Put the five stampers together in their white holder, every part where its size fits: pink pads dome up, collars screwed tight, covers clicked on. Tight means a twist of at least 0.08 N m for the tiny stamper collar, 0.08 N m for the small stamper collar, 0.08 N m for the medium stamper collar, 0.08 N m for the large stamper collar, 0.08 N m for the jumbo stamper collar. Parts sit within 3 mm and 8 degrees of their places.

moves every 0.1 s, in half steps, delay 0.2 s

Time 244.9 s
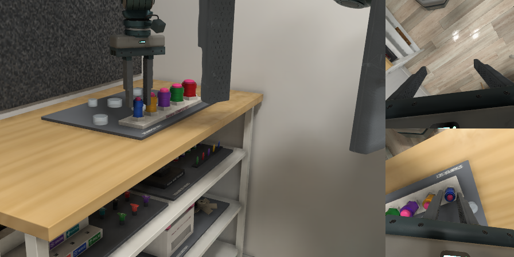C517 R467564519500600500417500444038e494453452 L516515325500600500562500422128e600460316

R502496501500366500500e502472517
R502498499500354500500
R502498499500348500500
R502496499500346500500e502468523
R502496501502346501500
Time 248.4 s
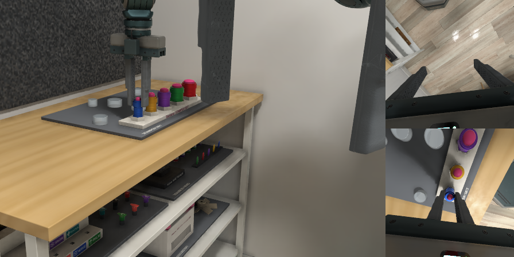C517 R466564519500600500591500459026e495437465 L516515325500600500562500422128e600460316

R504498501500662500500
R504498501501660498500e498544462
R504498501501660498500
R504498501501660498500
R504498501501660498500e499536473
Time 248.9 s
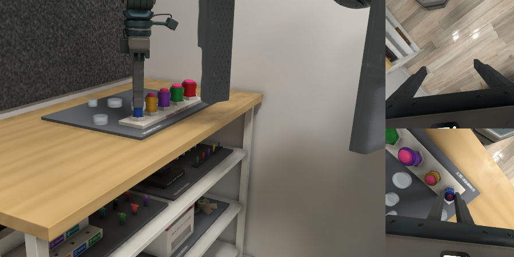C517 R466564519499600500507500400026e494446457 L516515325500600500562500422128e600460316

R504498501500642500500
R504498501500618500500
R504498501500580500500
hold
hold
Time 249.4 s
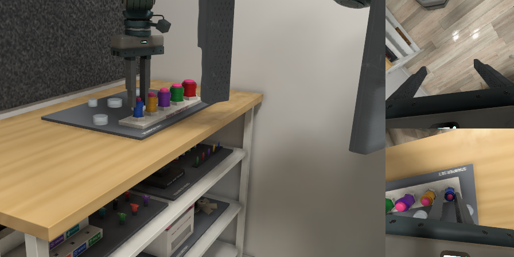C517 R466564519499600500423499436026e494452452 L516515325500600500562500422128e600460316

hold
hold
hold
R504498499500500500514
R504498499500500500512
hold
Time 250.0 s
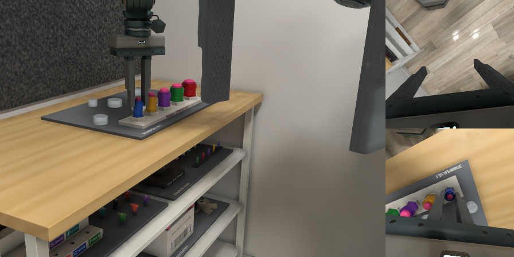C517 R466564519499600500415500447026e494453452 L516515325500600500562500422128e600460316

hold
hold
R502498501500484500500
R502498501500464500500
R502496501500428500500
R502496501500394500500e501480511
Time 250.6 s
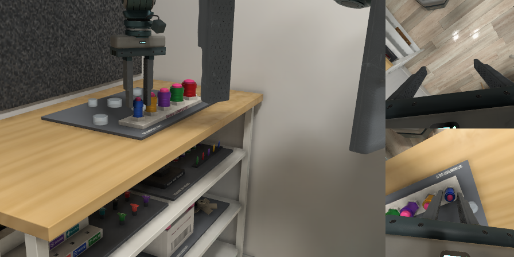C517 R467564519500600500416500446038e494453451 L516515325500600500562500422128e600460316

R502496501500366500500
R502498501500354500500
R502498501500348500500e501472519
R502498501502346501500
R502496499500346500500e503464526
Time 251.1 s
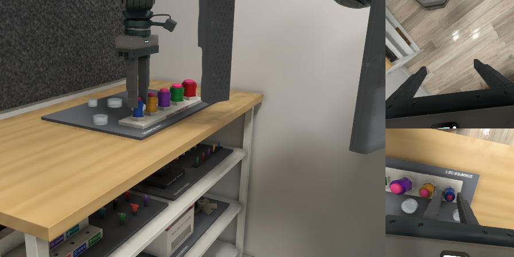C517 R467564519500600500468500405038e494449454 L516515325500600500562500422128e600460316

R504498499500346500500
R502496501500346500500
R502498501499346502500
R502496501499344502500e504460538
R502498499499346502500
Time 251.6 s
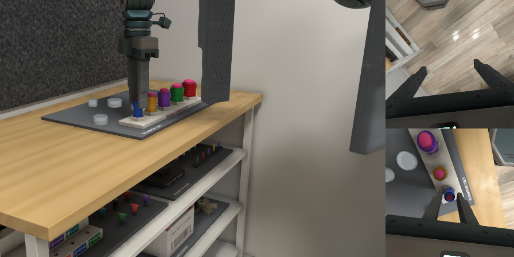C517 R467564519500600500564500423038e495442460 L516515325500600500562500422128e600460316

R502496501502346501500e505456551
R502498499500346500500
R502496501500346500500
R502498499500346500500
R502496499499346502500
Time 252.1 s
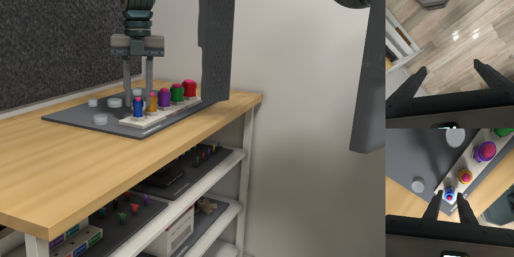C517 R466564519500600500599500515038e496434469 L516515325500600500562500422128e600460316

R502496499499346502500
R502496501499364502500
R502496501499388502462
R502498499500424500500
hold
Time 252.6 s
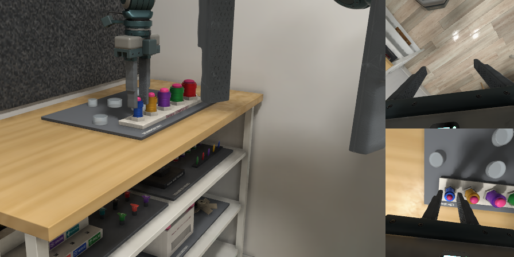C517 R467564519500600500548500588038e498425483 L516515325500600500562500422128e600460316

hold
R502498501500498500500
R502498501500538500500
R502498501500586500500
R502498501500626500500
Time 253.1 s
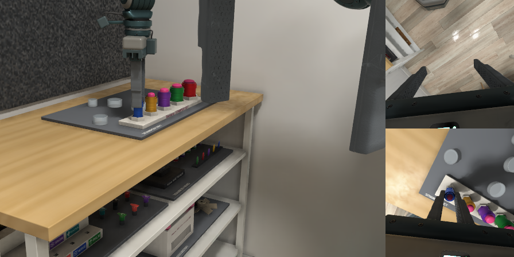C517 R467564519500600500508500600027e498423488 L516515325500600500562500422128e600460316

R502498499500648500500e487544418
R502498499502656501500
R502498499502660501500
R502498501502660501500e490556421
R502498501500660500500
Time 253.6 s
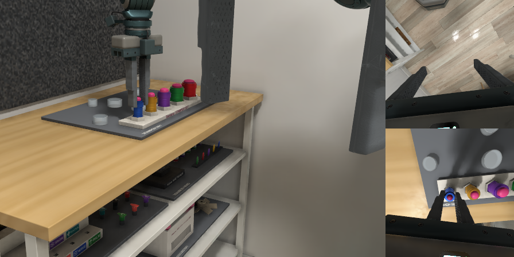C517 R467564519500600500573500568027e497429477 L516515325500600500562500422128e600460316

R502498501500660500500
R502498501500662500500e493554440
R502498501502662501500
R502498501502662501500
R504498501502662501500e497546456
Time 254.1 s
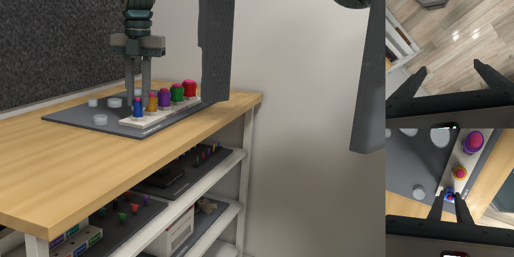C517 R466564519500600499595500469027e495438464 L516515325500600500562500422128e600460316

R504498501500662500500
R504498501500662500500
R504498501500662500500
R504498501501660498500e498542470
R504498501501658498500
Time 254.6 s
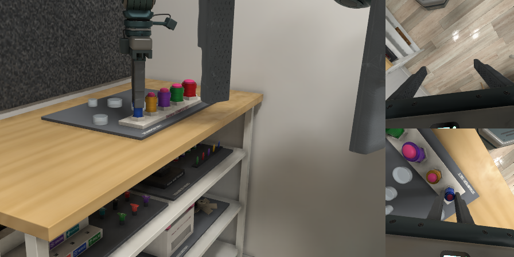C517 R466564519499600500517500401027e494446456 L516515325500600500562500422128e600460316

R504498501500642500500
R504498501500618500500
R504498501500580500500
hold
hold
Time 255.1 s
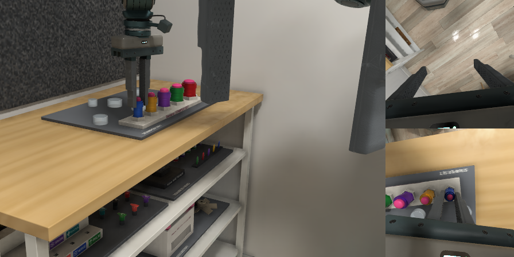C517 R466564519499600500427500432027e494453451 L516515325500600500562500422128e600460316

Re500500500
hold
hold
hold
R504498499500500500514
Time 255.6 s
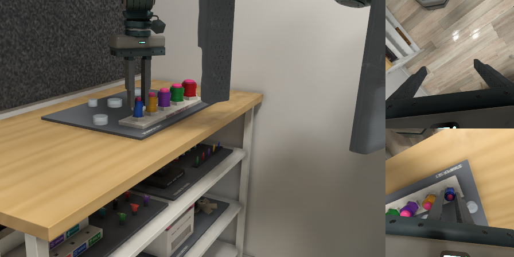C517 R466564519499600500415500447027e494453451 L516515325500600500562500422128e600460316

R504498499500500500511
hold
hold
hold
R502498501500484500500
R502498501500464500500
